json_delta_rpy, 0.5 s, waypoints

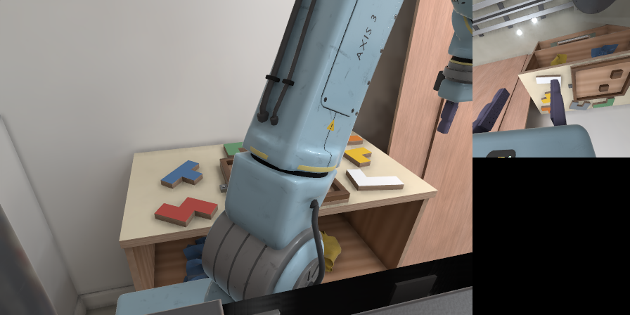R 234 -415 272, 0 0 -100, 0 100 0, 72. Base. Camera -165 83 486, 85 -19 -49, -22 -98 0

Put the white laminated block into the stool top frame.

{"arm": {"position": {"x": 22.0, "y": -5.6, "z": -15.0}, "rotation": {"roll": 0.0, "pitch": 0.0, "yaw": -10.3}, "grip": 0.83}}
